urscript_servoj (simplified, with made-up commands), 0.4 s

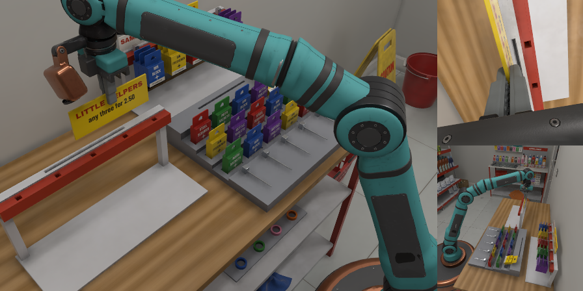R joints -8 19 59 0 101 -62, 826 108 290, 0 -1 -100, -94 34 0, 3. Camera 313 716 854, 28 -68 -68, -91 -40 2
servoj([-0.1429, 0.3378, 1.0341, -0.0072, 1.7658, -1.0858])
rq_move(249)

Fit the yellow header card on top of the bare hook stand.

servoj([-0.2303, 0.3976, 0.9704, -0.0032, 1.7683, -0.9985])
rq_move(255)
